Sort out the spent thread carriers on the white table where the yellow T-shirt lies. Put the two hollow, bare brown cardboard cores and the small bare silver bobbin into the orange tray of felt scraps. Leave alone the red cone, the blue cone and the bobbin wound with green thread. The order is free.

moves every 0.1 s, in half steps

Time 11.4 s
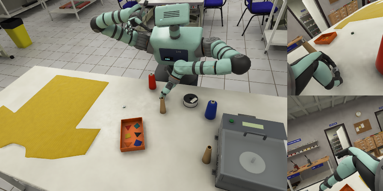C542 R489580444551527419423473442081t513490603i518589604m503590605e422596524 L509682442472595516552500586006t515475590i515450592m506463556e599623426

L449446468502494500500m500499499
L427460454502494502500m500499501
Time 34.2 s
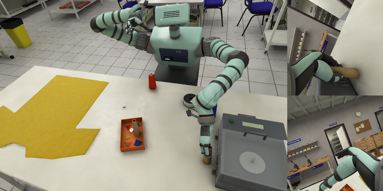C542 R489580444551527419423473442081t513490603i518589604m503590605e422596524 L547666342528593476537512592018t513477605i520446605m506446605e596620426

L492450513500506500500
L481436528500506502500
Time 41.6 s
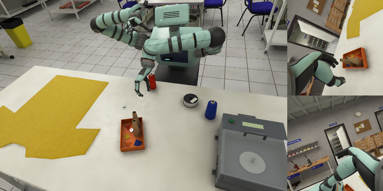C542 R489580444551527419423473442081t513490603i518589604m503590605e422596524 L487639408515594470568512572040t513487604i520435606m506434605e571595441

done
